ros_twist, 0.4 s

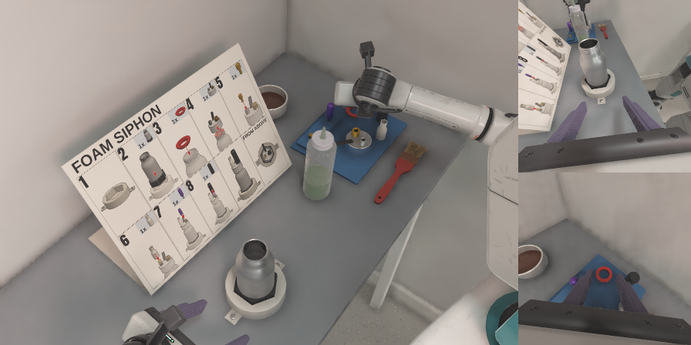R 652 -381 63, 47 -44 -77, -67 -74 0, 55. L 403 178 64, 16 -71 -69, -98 -22 0, 86. Base. Camera 77 333 909, 51 -37 -78, -60 -80 -1

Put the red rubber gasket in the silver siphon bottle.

right_twist: {linear: {x: 0.022, y: -0.022, z: -0.039}, angular: {x: 0.00, y: 0.00, z: 0.00}}
right_gripper: {position: 0.055}
left_twist: {linear: {x: 0.000, y: 0.000, z: 0.000}, angular: {x: 0.00, y: 0.00, z: 0.00}}
left_gripper: {position: 0.086}
cmd_vel: {linear: {x: 0.000, y: 0.000}, angular: {z: 0.000}}
